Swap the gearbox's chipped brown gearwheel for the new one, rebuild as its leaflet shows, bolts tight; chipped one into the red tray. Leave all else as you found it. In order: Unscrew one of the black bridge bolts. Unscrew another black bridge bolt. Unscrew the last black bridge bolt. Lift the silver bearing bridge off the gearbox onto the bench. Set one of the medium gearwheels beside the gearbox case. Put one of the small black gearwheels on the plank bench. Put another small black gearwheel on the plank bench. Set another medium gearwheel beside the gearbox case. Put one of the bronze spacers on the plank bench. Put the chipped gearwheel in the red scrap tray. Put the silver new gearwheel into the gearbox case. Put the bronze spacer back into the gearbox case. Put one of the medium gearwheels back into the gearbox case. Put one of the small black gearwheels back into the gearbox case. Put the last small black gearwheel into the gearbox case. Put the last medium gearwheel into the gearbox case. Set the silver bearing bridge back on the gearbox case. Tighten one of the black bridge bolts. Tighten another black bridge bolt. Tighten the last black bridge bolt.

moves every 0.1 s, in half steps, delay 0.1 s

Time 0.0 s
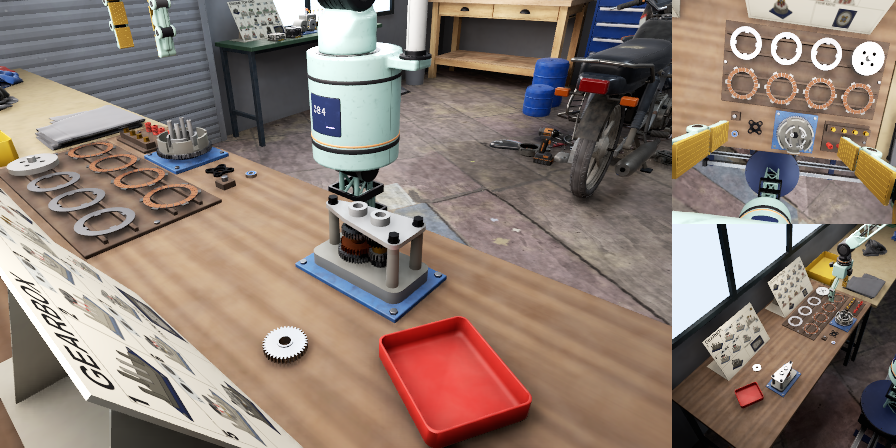C530 R401538499500600500428500570176e459367555

hold
B500503500
B500510500
B500521500
B500532500
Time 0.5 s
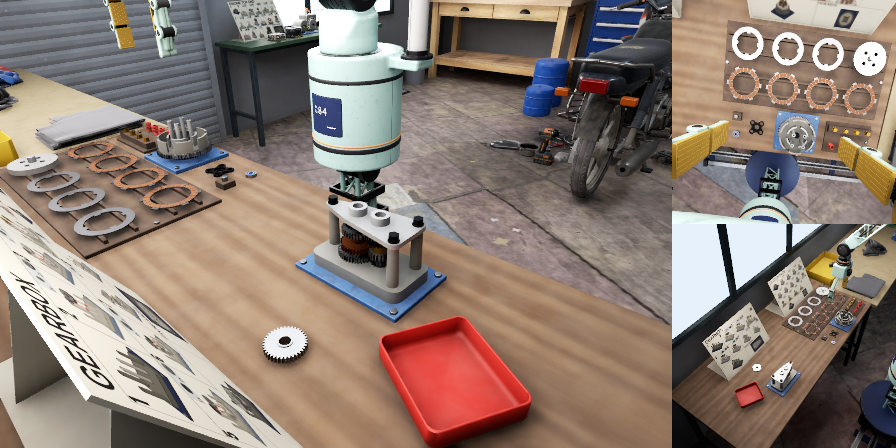C530 R402538497500600500428500570176e460367554

B499541500
B499549500
B500556500
B500562500
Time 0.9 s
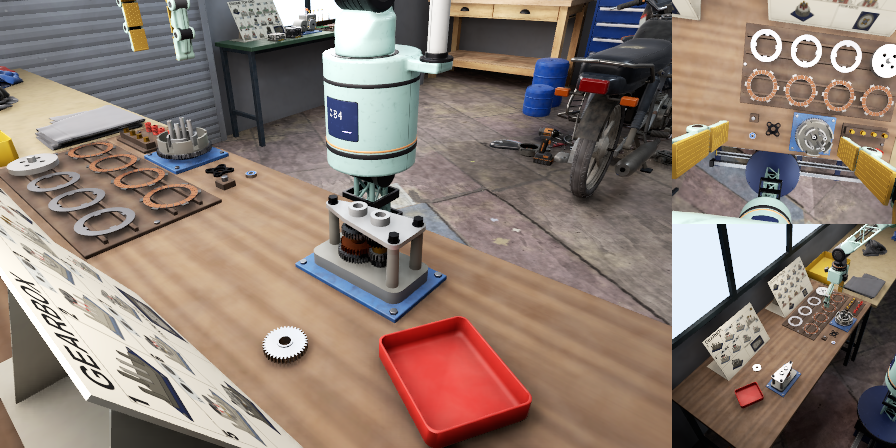C530 R415538485500600500428500570176e471367543

B499566500
B499567500
B500567500
B500565500
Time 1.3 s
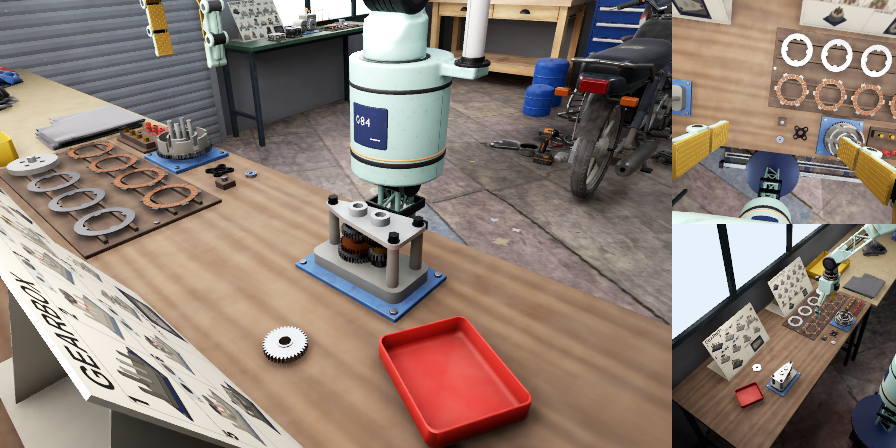C530 R435538466500600500428500570176e490367525

B499562500
B499557500
B500551500
B500543500
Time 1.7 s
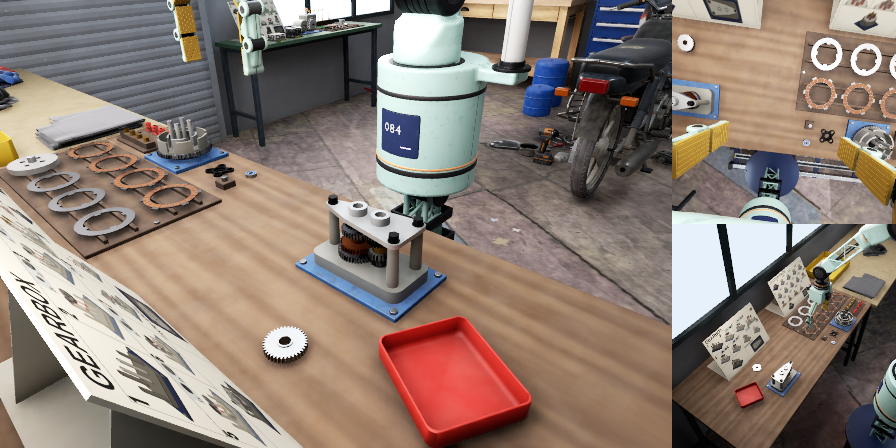C530 R453538449500600500428500570176e509367507

B499534500
B499523500
B500512500
hold
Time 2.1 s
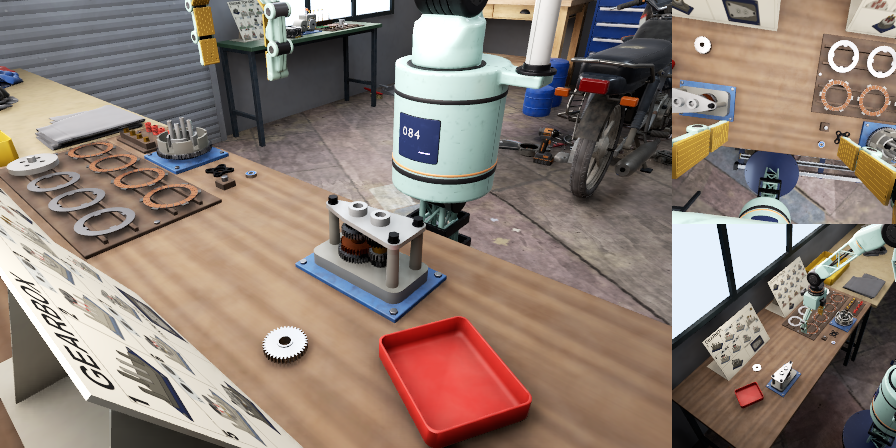C530 R462538440499600500428499570176e520367497

hold
hold
hold
hold
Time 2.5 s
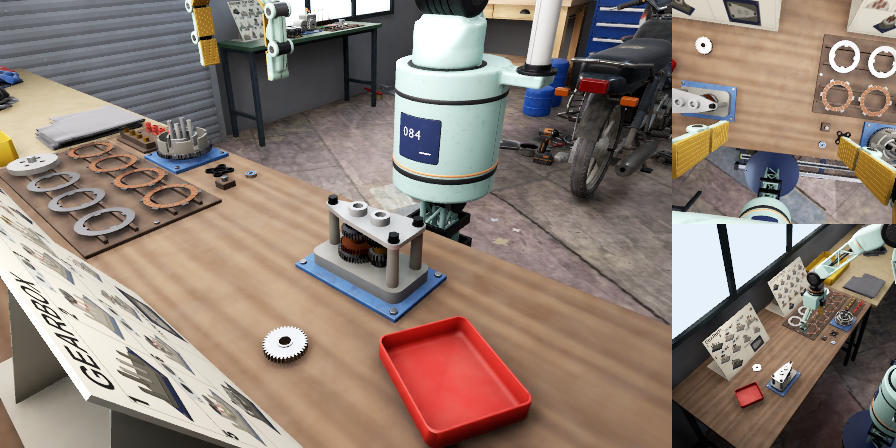C530 R462538440500600500428500570176e520367496

R518502485500508500460
R538504470500518500460
R561508450500522500460
R575510437500520500460
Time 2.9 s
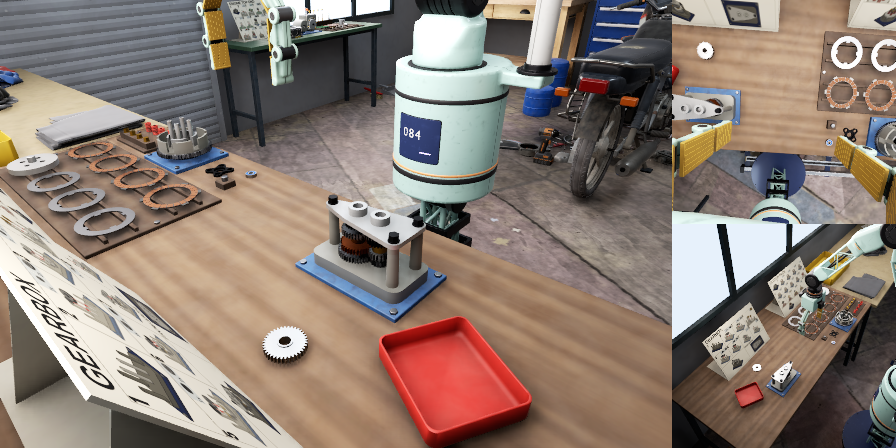C530 R467539436500600500434500575162e521367495

R584510430500520500460
R585512427498520498460
R586512429498520498460
R585516427497520496460
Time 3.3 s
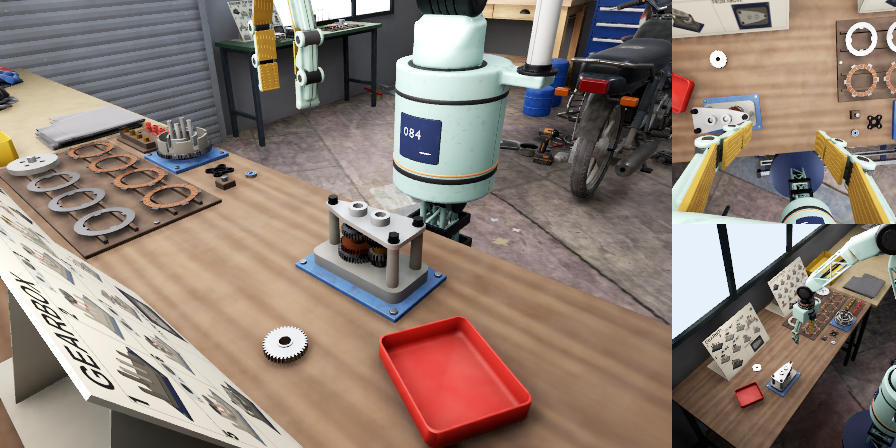C530 R484541422499600501446498584104e529368487

R585516427497522496460
R584518430497522496460
R586520429495520497466
R585522427495520497500
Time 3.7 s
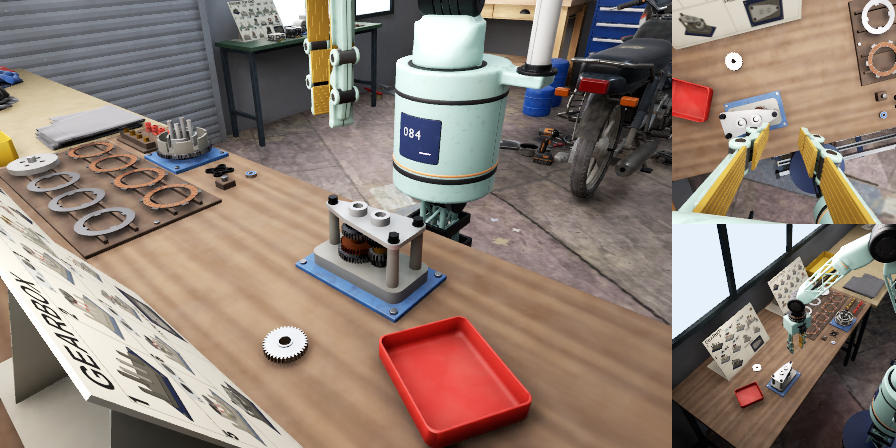C530 R501544407498600502460498592046e536371477

R584528430497520496500
R582532430497522496500
R578542432495522497500
R573550437495520497500
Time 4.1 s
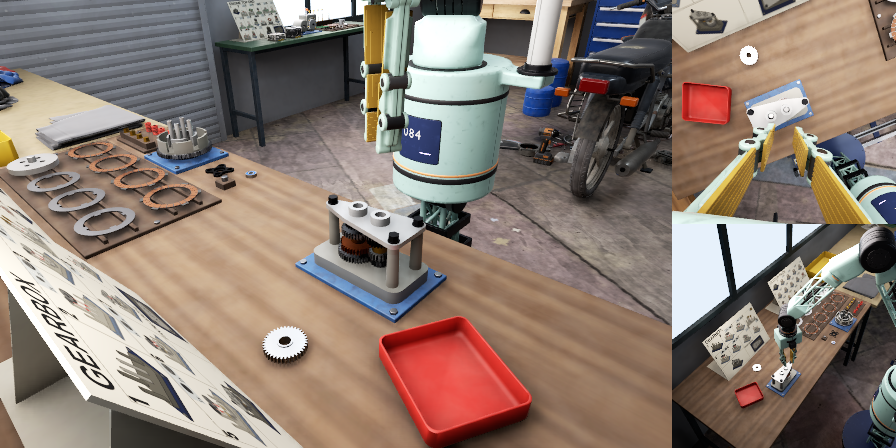C530 R518550393498600502475498597034e543375466

R555558454495520497500
R534554470495520497500
R514534488
hold
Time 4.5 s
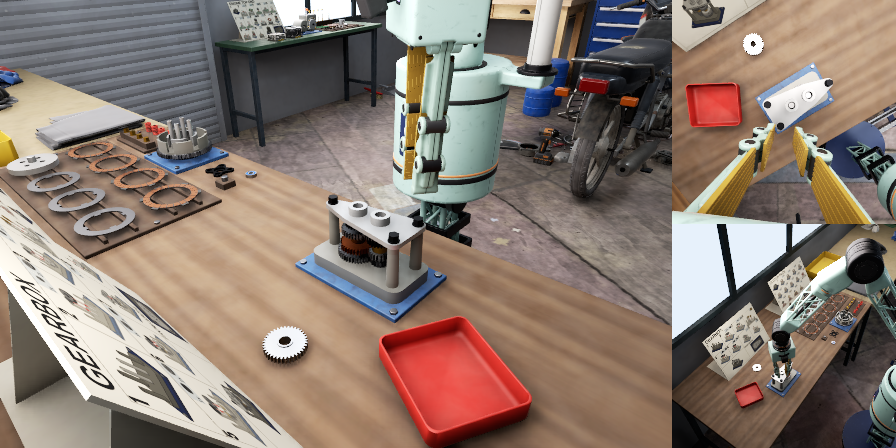C530 R528561384499600501489499599034e547382453

R500500500498500498500
hold
hold
hold
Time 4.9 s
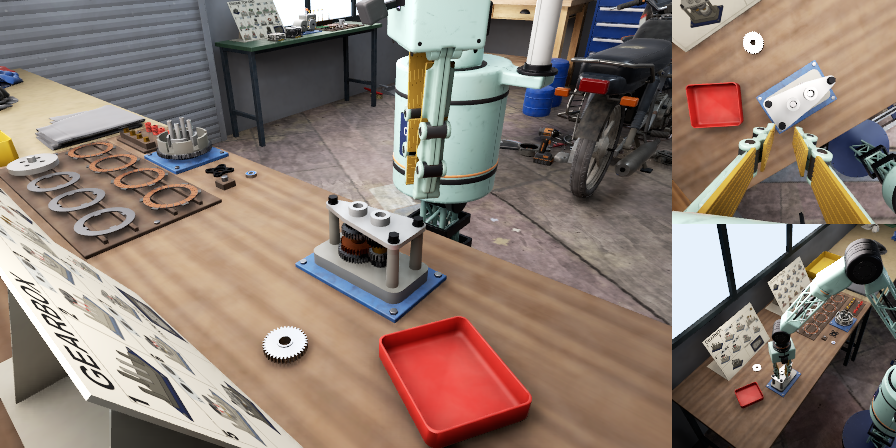C530 R528562384499600500489500599034e547383453

hold
hold
R498500500
hold
hold
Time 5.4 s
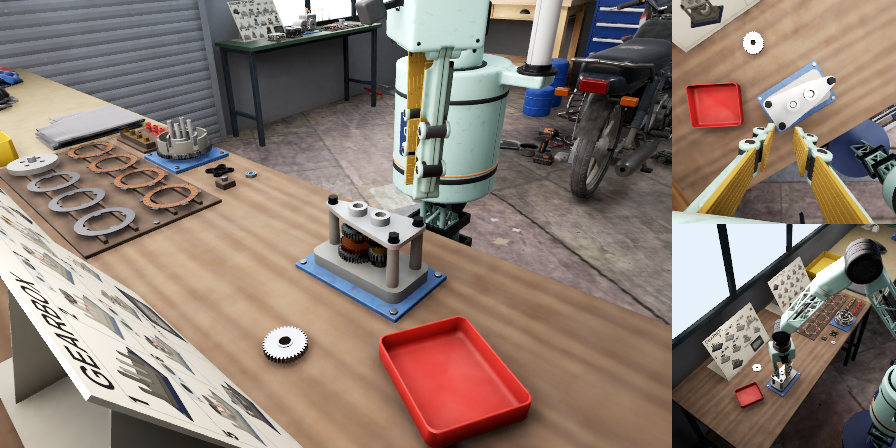C530 R528562384500600500489500599034e546383453

hold
R502514498500532500494
R502526498500566500500
R501534496500582500500
R502532498500582500500
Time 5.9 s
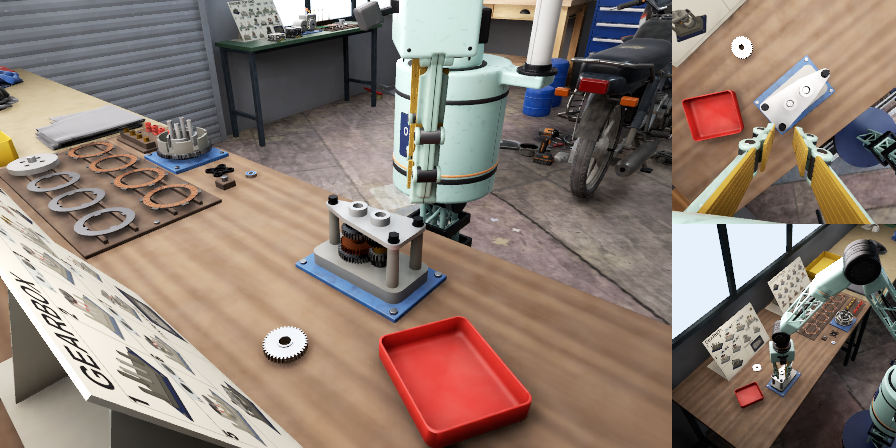C530 R528564384500600500511500599033e546384451

R502532500498580500500
R500532500498574500500
R500526502498548500500
R500524500
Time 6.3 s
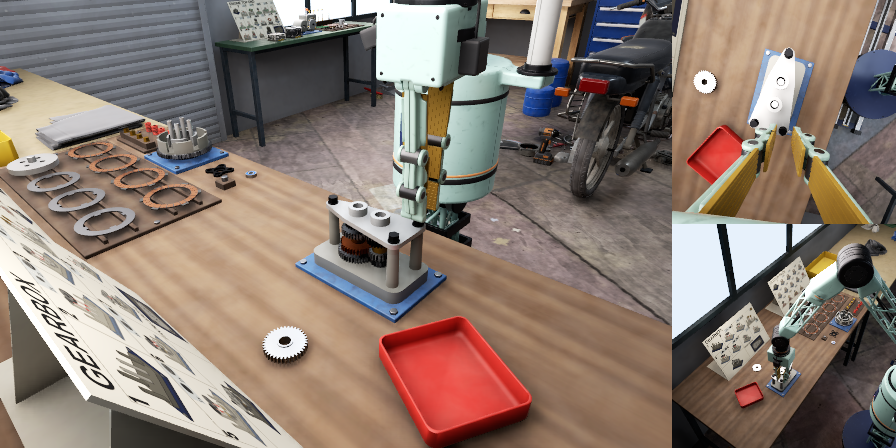C530 R528571384500600500563500577028e545388446

R500518500
R500514500
R500508500500500500500
hold
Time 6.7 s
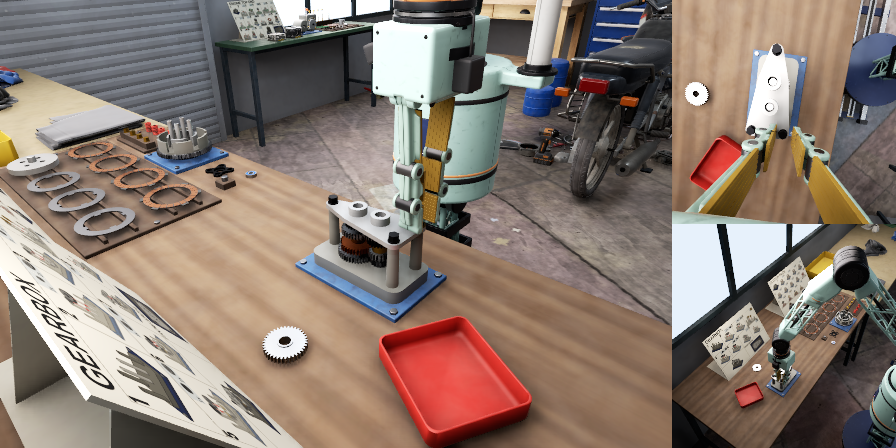C530 R528575384500600500569500572028e544390444

hold
hold
R498502500
R496498499502500500472
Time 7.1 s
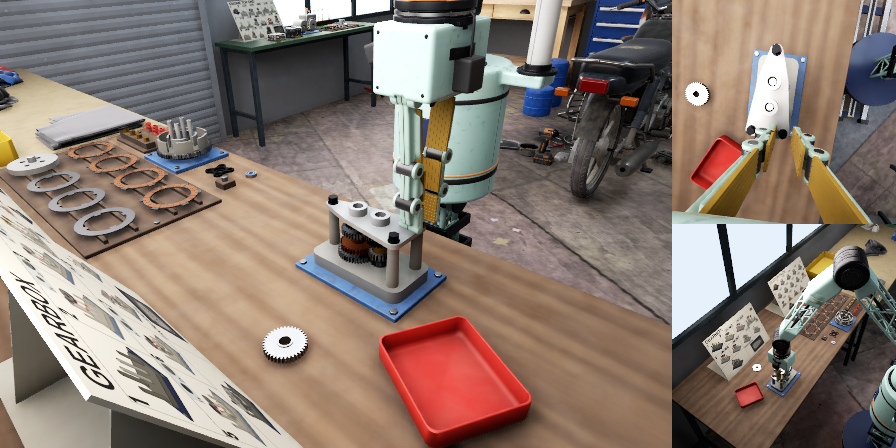C530 R528575384500600500570501572028e544390444

hold
hold
R500500500
hold
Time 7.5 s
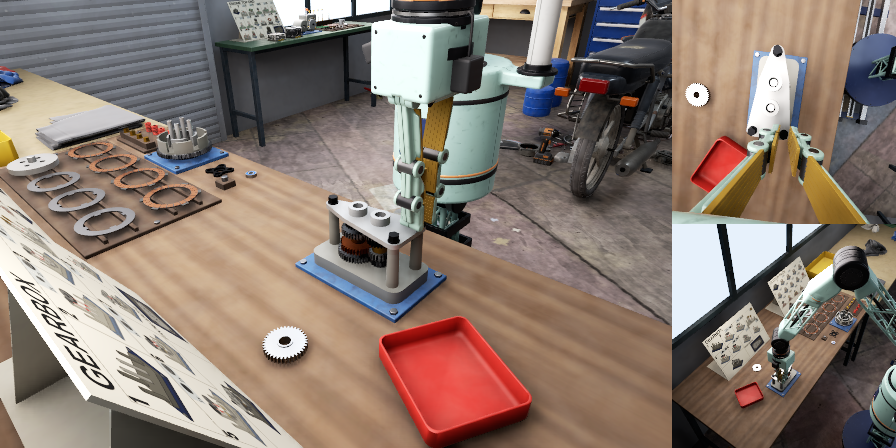C530 R528574383500600500570500572012e544390444

hold
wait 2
R500500500500464500500
R500500500500430500500
R500500500500416500500
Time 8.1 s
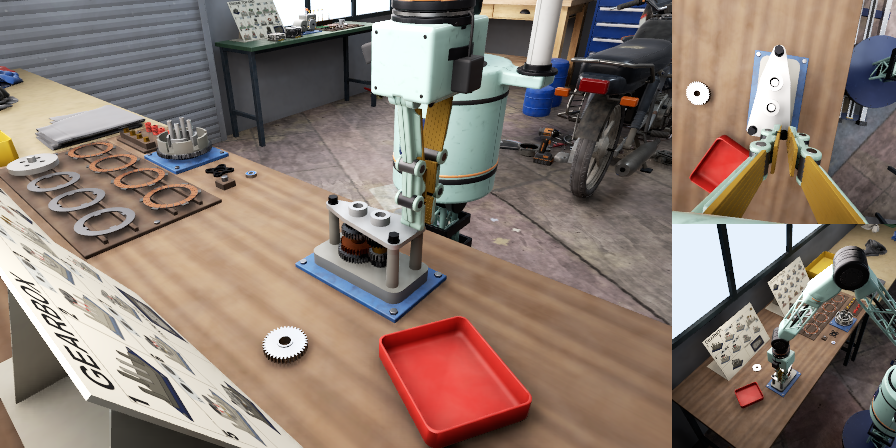C530 R528574383500600500563500577012e544390444

R500500500500416500500
R500500500500416500500
R500500500500414498500
R500500500500414500500
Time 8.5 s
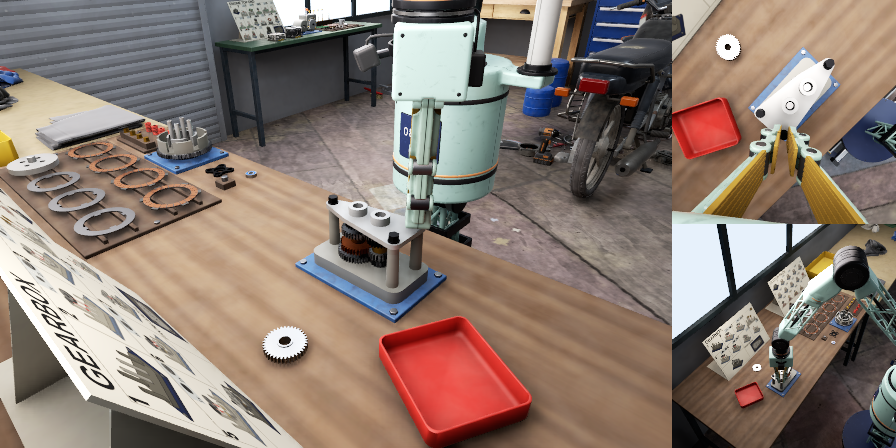C530 R528574383499600500507500600012e544390444

R500500500500416500500
R500500500500416502500
R500500500500416500500
R500500502500414500500
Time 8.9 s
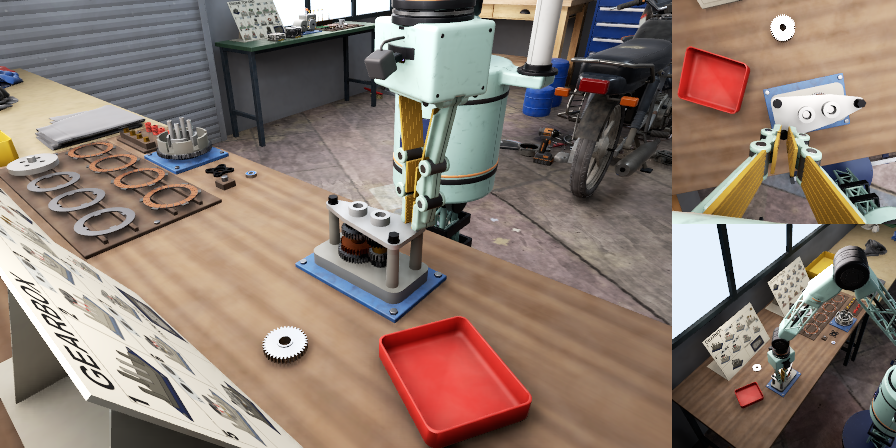C530 R528574383500600500449500586012e544390444

R500500502500414500500
R500500502500414500500
R500500502502416500500
R500500502502416502500
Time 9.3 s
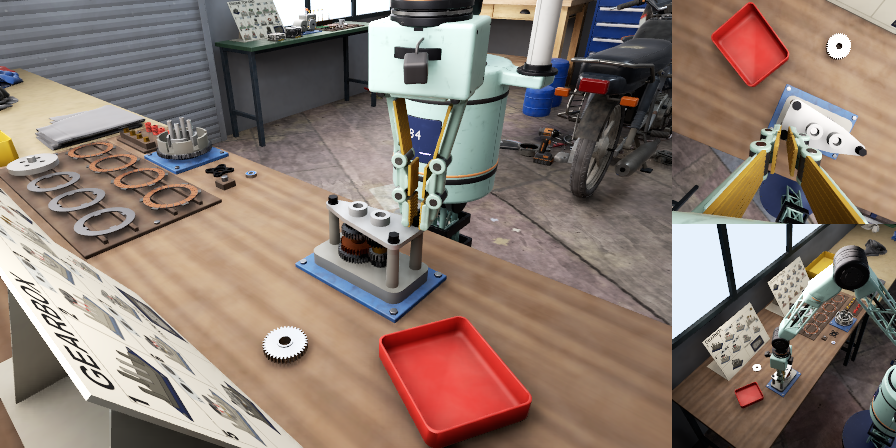C530 R528574383500600499408500540012e544390444

R500500502500416502500
R500500502500414500500
R498500502500414500500
R498500502502416500500
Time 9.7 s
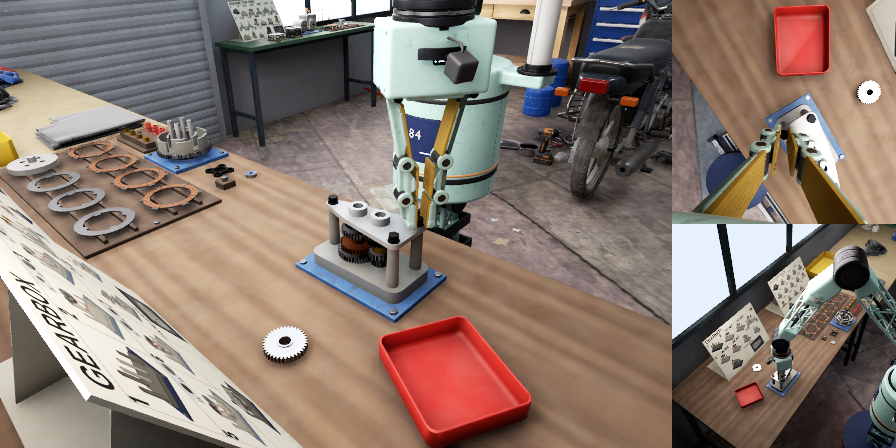C530 R528574383500600499402500480012e544390444

R498500502500416502500
R498500502500414500500
R498500500500414500500
R498500500502416502500
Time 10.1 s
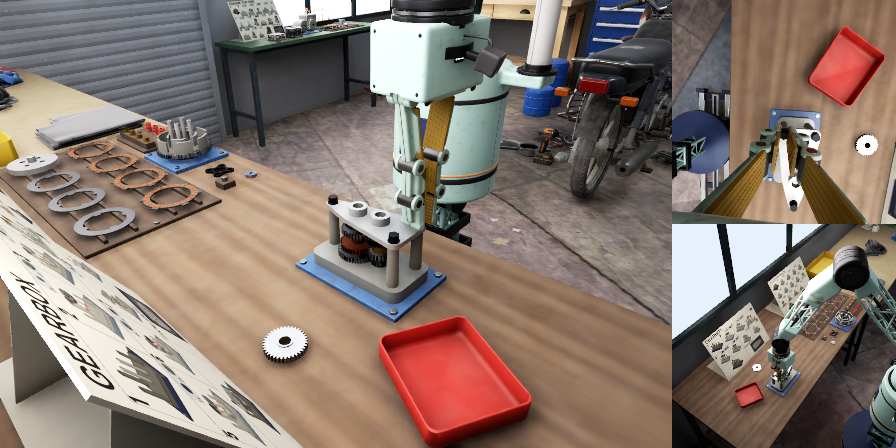C530 R528574383500600499432500427012e544390444

R498500500500416502500
R498500500500414502500
R498500500500414498500
R498500500500416500500
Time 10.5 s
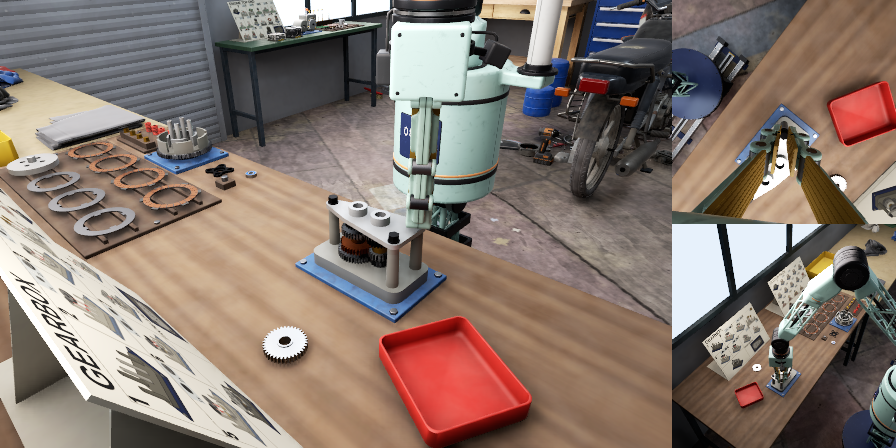C530 R528574383500600500487500401012e544390444

R498500500500416502500
R498500500500416502500
R498500500500416500500
R498500500500416500500
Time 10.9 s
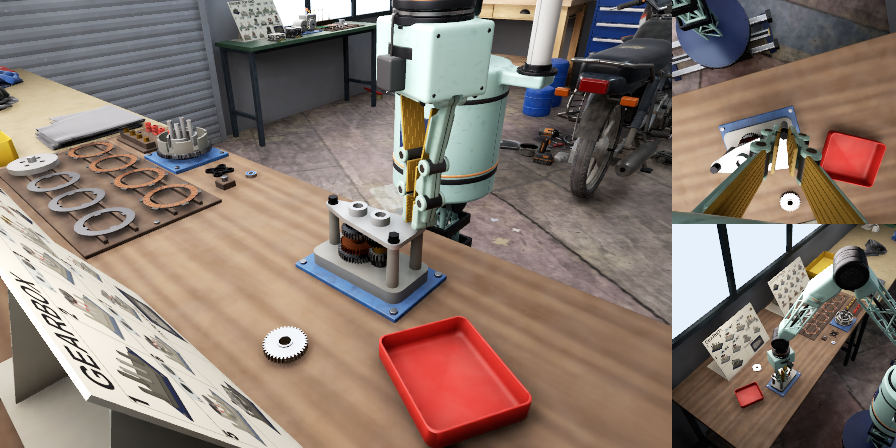C530 R528574383500600500546500411012e544390444

R498500500500416500500
R498500500500432502510
R498500500500466500500
hold
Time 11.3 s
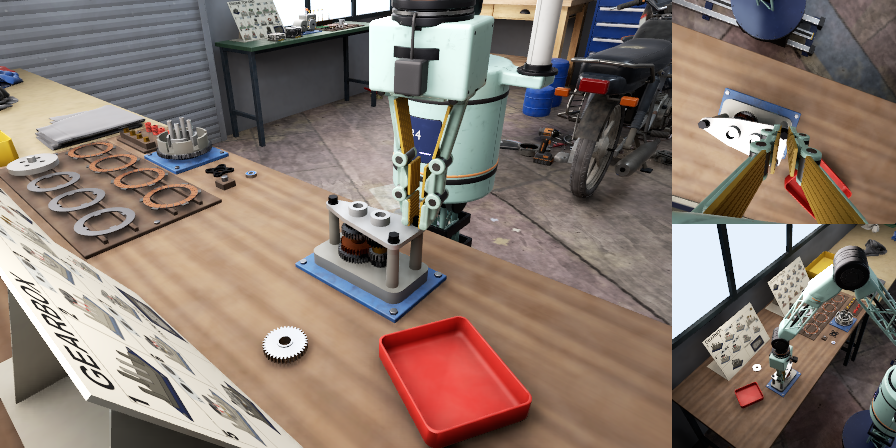C530 R528574383500600500587500450012e544390444

hold
R500500500500520500500
R500500500500552500500
R500500500500576500500
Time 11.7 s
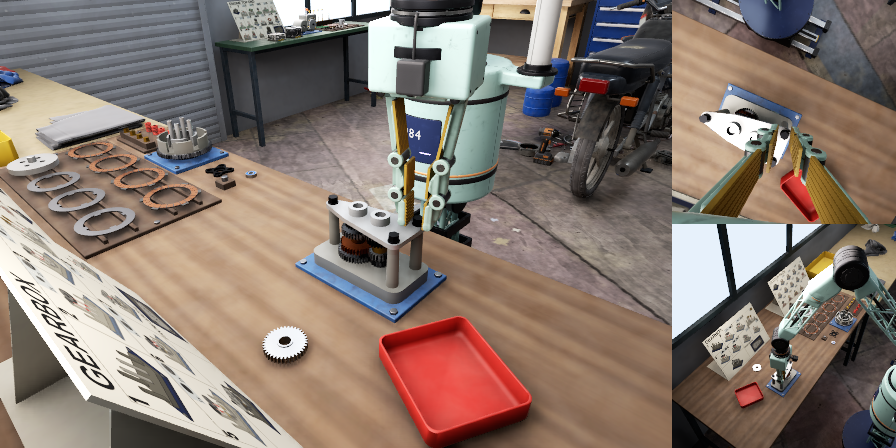C530 R528574383500600500587500450022e544390444

R500500500500586500500
R500500500500586500500
R500500500500586500500
R502500500500586500500
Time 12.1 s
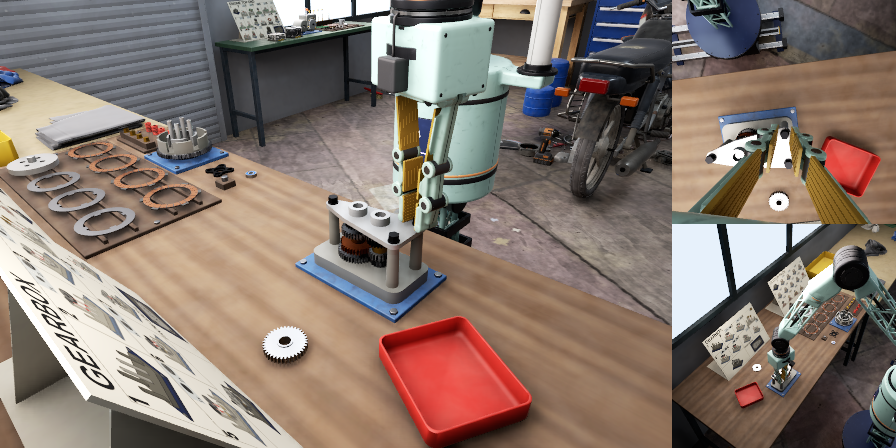C530 R528574383500600500545500411022e544390444

R500500500500586502500
R500500500500586502500
R500500500500586500500
R500500500500586500500
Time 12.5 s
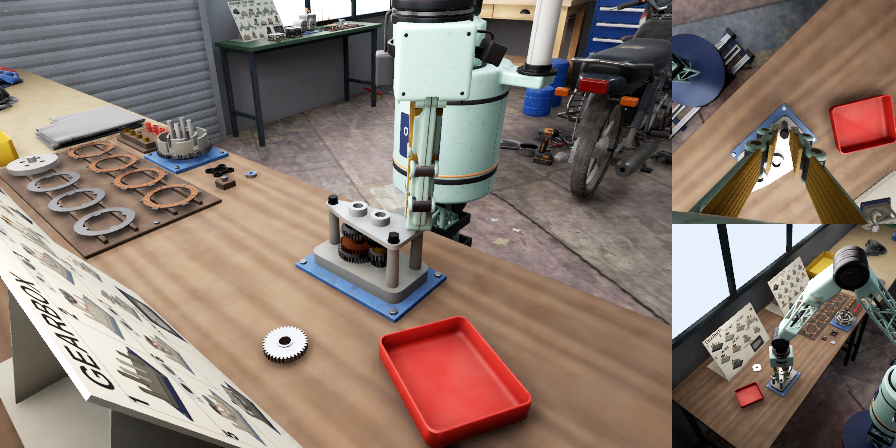C530 R528574383500600500484500401022e544390444

R500500500500586500500
R500500500500586500500
R500500500500584500500
R500500500500584500500
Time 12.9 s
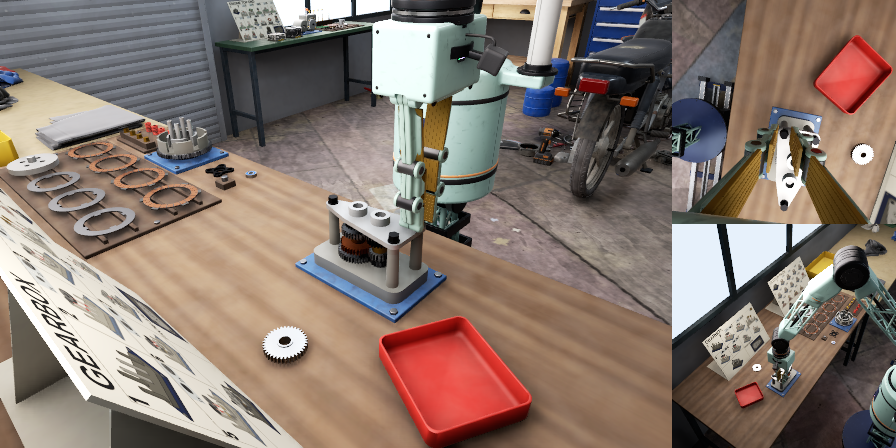C530 R528574383500600500430500429022e544390444

R500500500500586500500
R500500500500586500500
R500500500500586500500
R500500500500586500500
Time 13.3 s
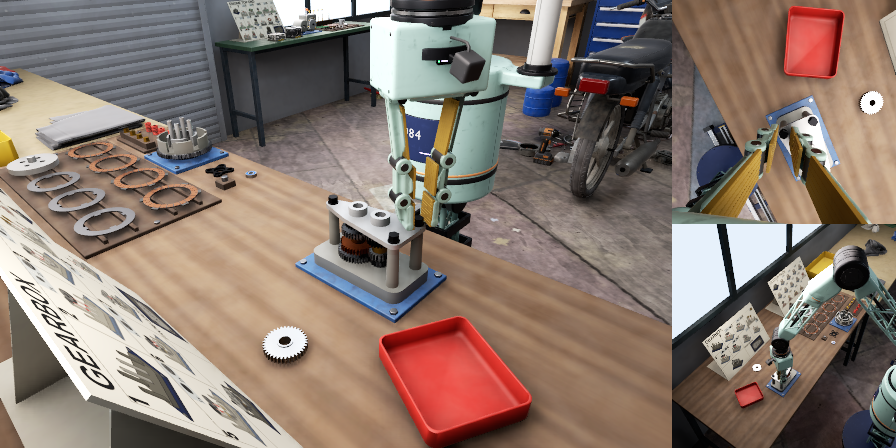C530 R528574383500600500402500483022e544390444

R500500500500586500500
R500500500500584500500
R500500500500584500500
R500500500500586500500
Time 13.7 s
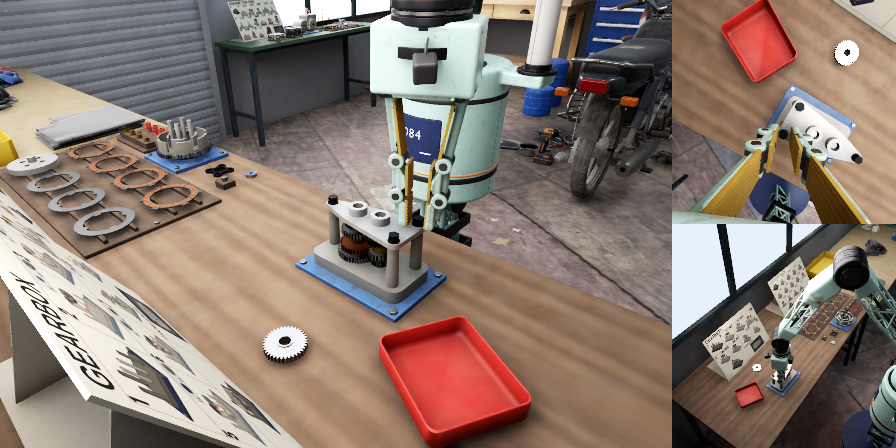C530 R528574383500600500410500543022e544390444

R500500500500586500500
R500500500500584500500
R500500500500586500500
R500500500500586500500
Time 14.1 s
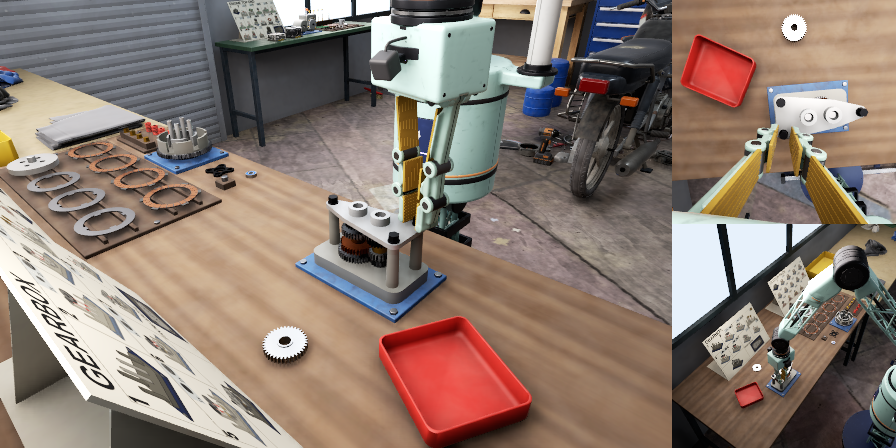C530 R528574383500600500451500587022e544390444

R500500500500586500500
R500500500500584500500
R500500500500584500500
R500500500500586500500
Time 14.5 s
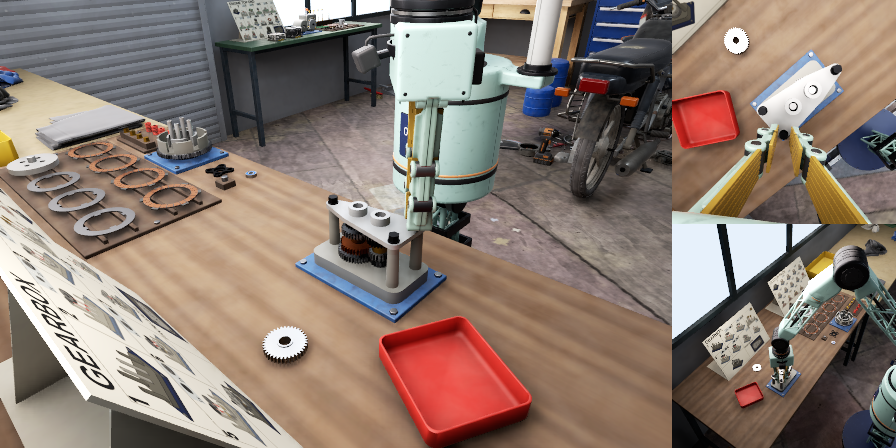C530 R528574383500600500511500599022e544390444

R500500500500586500500
R500500500500586500500
R500500500500584500500
R500500500500560500500
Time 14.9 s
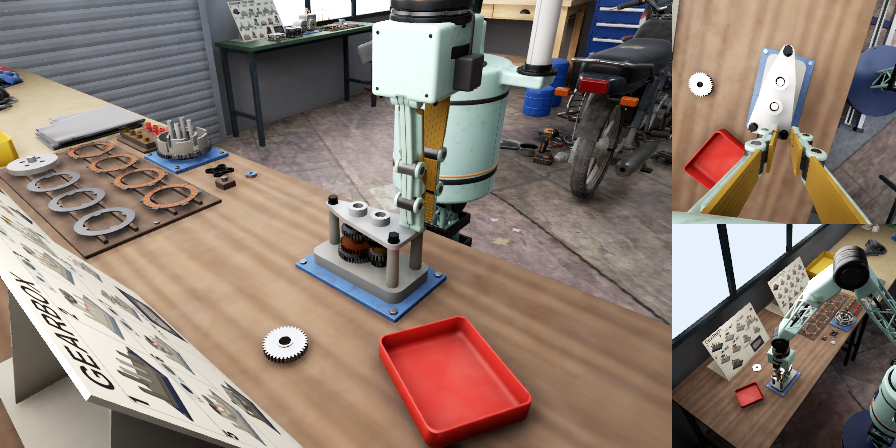C530 R528574383500600500567500574022e544390444

R500500500500528500500
hold
R500500500500500500478
hold
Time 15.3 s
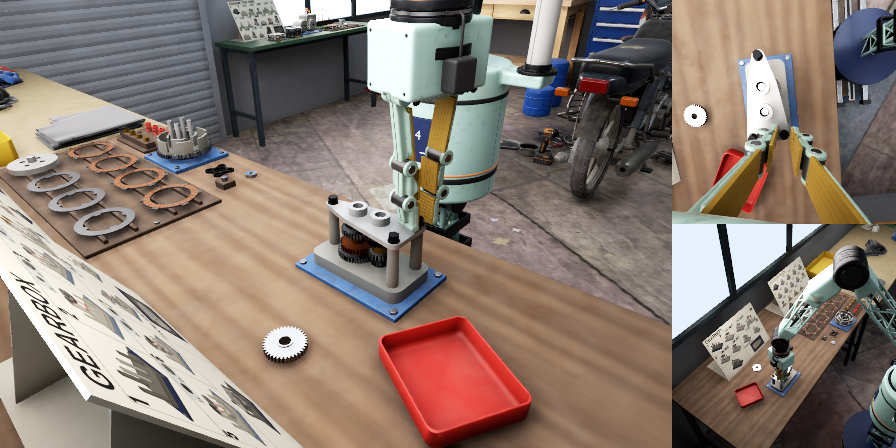C530 R528574383500600500585500553022e544390444

hold
hold
hold
hold
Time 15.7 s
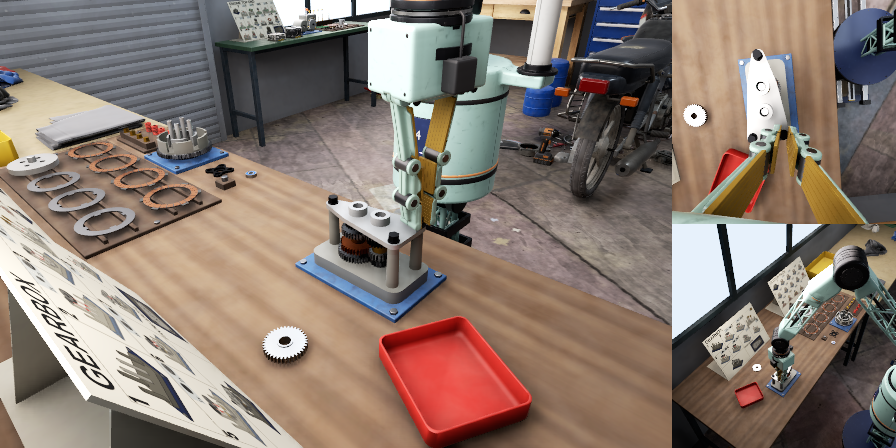C530 R528574383500600500585500553012e544390444

R500498500500464502500
R500498500500430500500
R500498500500414500500
R500498500500416500500
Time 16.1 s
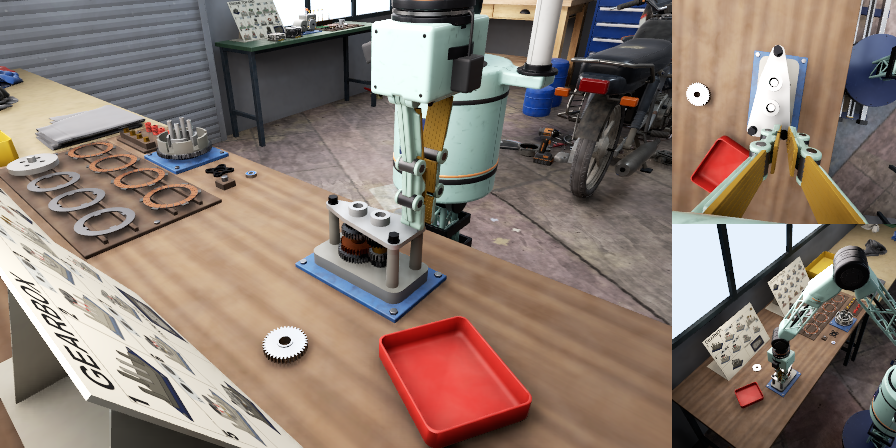C530 R528574383500600500564500577012e544390444

R500498500500416500500
R500500500500414500500
R500498500500414500500
R500498500500414500500
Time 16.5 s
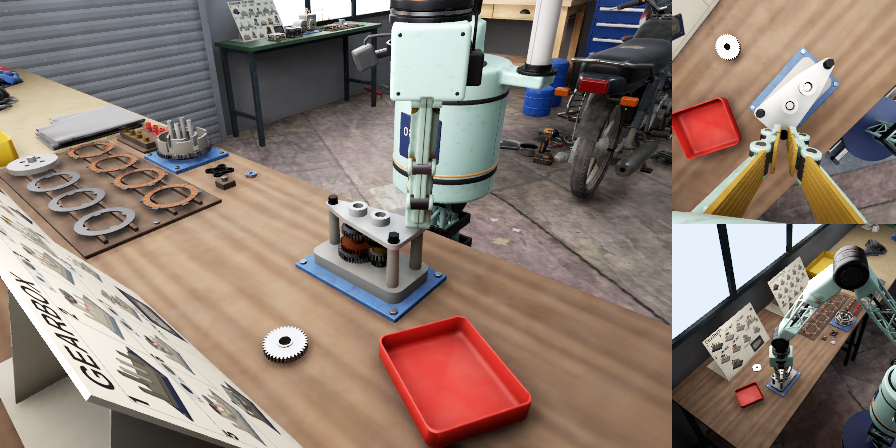C530 R528574383501600500507500600012e544390444

R500498500500414502500
R500498500500414500500
R500498500500414500500
R500500500500416500500
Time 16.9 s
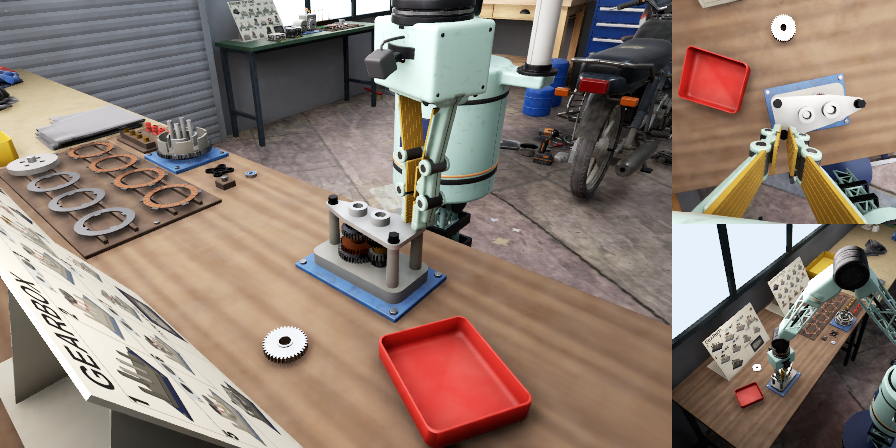C530 R528574383500600500448500585012e544390444

R500500502500416500500
R500500502500414500500
R500500502500414500500
R500500502500414500500
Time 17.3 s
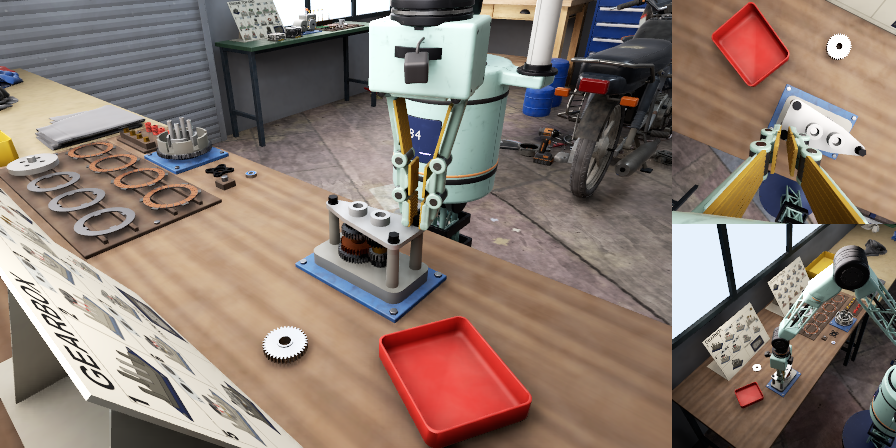C530 R528574383500600500408500539012e544390444

R500500502500414500500
R500500502500414502500
R498500502500414502500
R498500502502416500500
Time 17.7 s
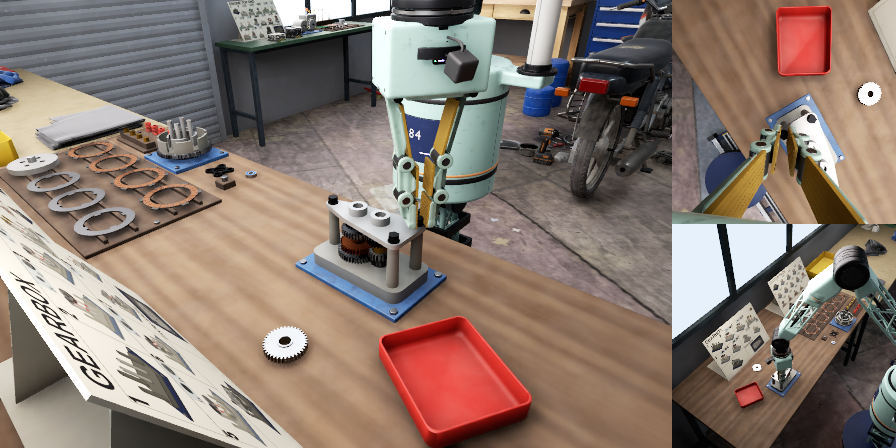C530 R528574383500600499402500478012e544390444

R498500502502416500500
R498500502500414502500
R498500502500414502500
R498500500500414500500
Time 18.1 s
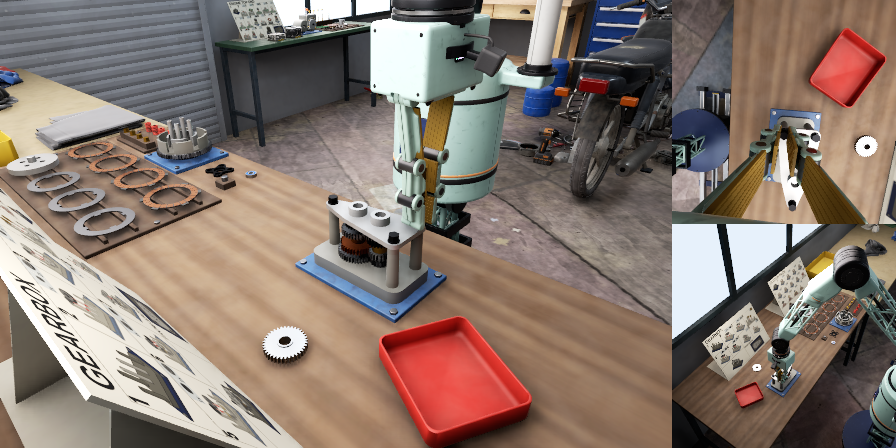C530 R528574383500600500433500426012e544390444

R498500500502414500500
R498500500500414502500
R498500500500414502500
R498500500500414500500
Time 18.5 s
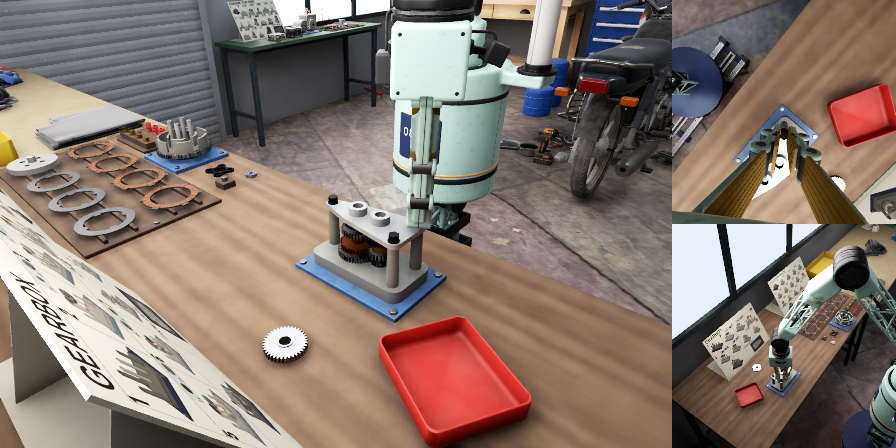C530 R528574383499600500488500401012e544390444

R498500500500416498500
R498500500500416500500
R498500500498414502500
R498500500500414502500
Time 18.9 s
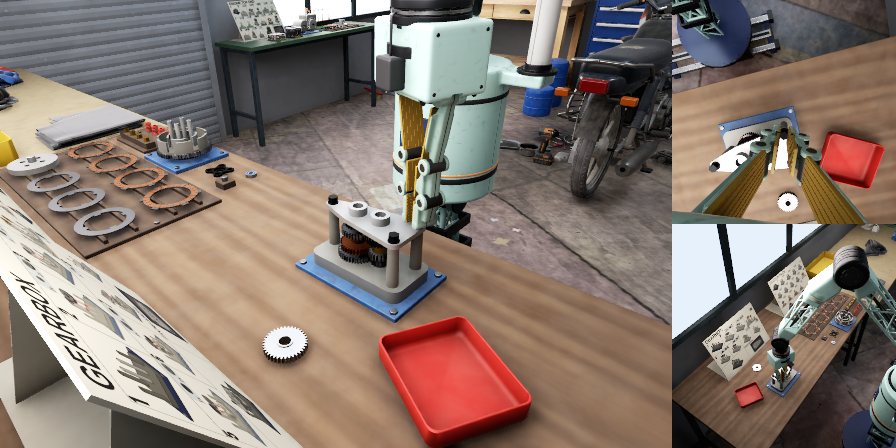C530 R528574383501600500548500412012e544390444

R498500500500416502500
R498500500500426500510
R498500500500456500500
R498500500500484500500
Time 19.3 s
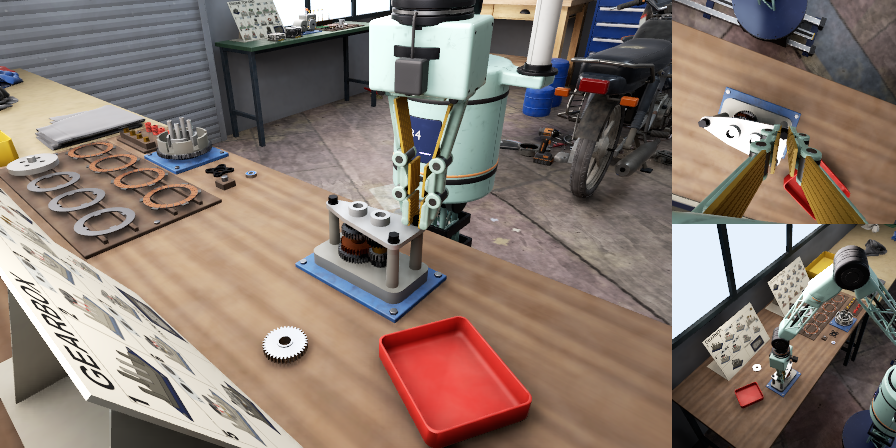C530 R528574383500600500587500452012e544390444

hold
hold
hold
R500500500500512500500
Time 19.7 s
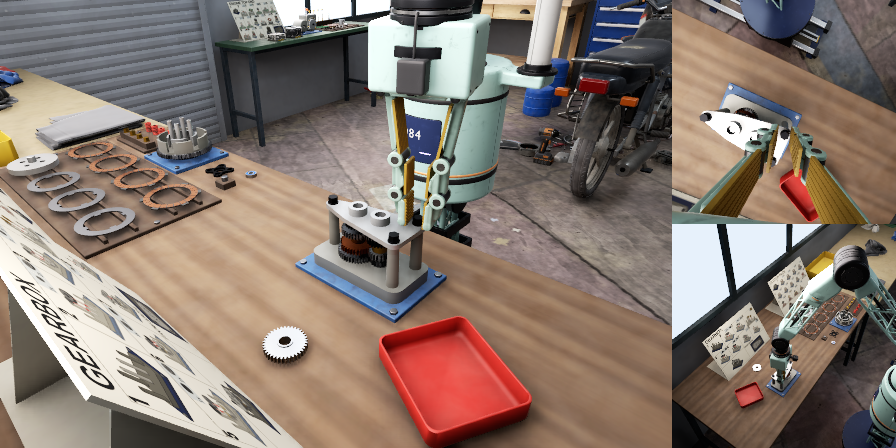C530 R528574383500600500589500454022e544390444

R500500500500542500500
R500500500500570500500
R500500500500584500500
R500500500500586500500
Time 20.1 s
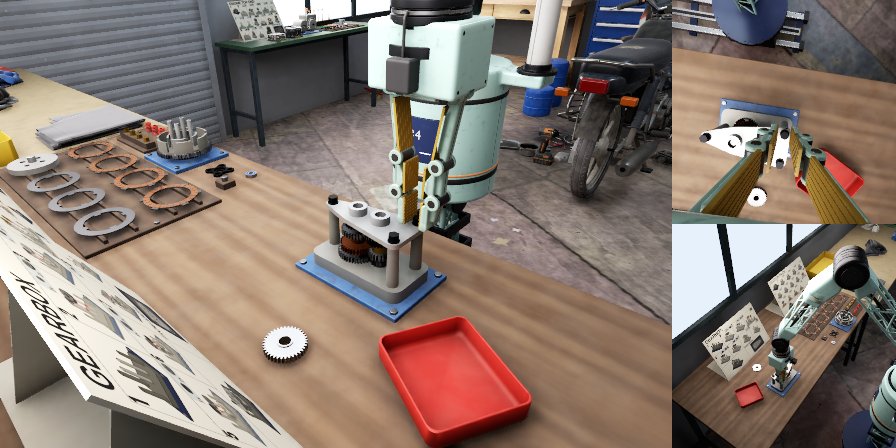C530 R528574383500600500568500427022e544390444

R500500500500586500500
R500500500500586500500
R500500500500586500500
R500500500500586500500
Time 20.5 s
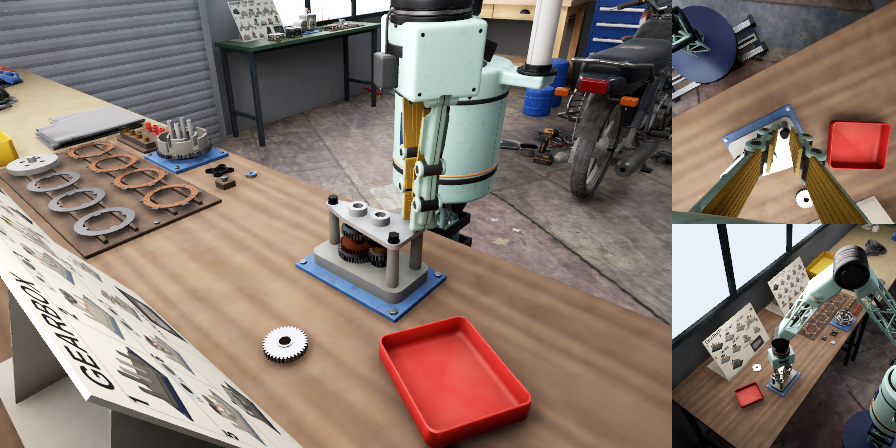C530 R528574383500600500512500401022e544390444

R500500500500586500500
R500500500500586500500
R500500500500586500500
R500500500500584500500
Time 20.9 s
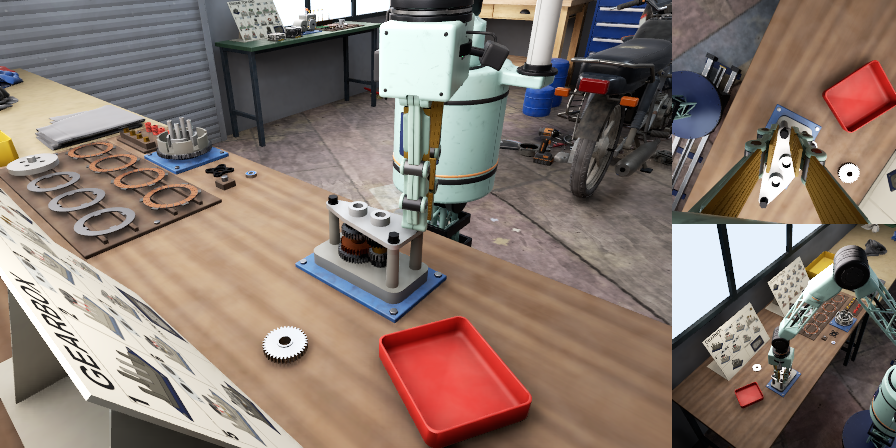C530 R528574383500600500452500412022e544390444

R500500500500584500500
R500500500500586500500
R502498500500586500500
R502500500500586500500
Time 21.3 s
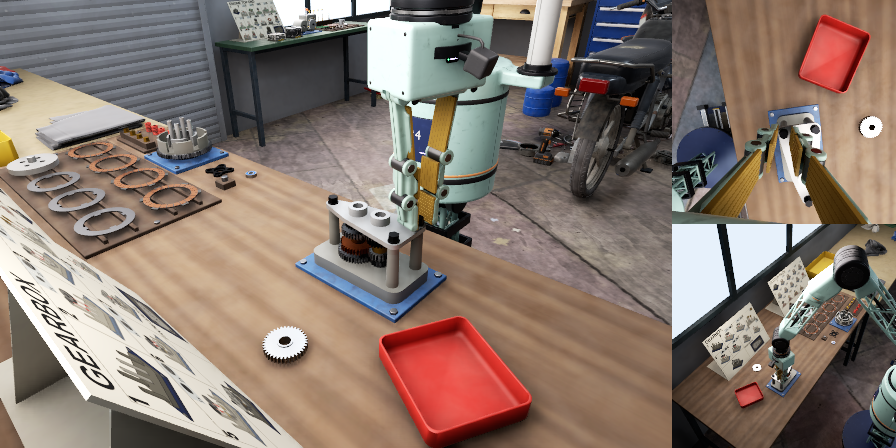C530 R528574383500600500410500456022e544389444

R500500500500586500500
R498500500500584500500
R500500500500584500500
R500500500500586500500
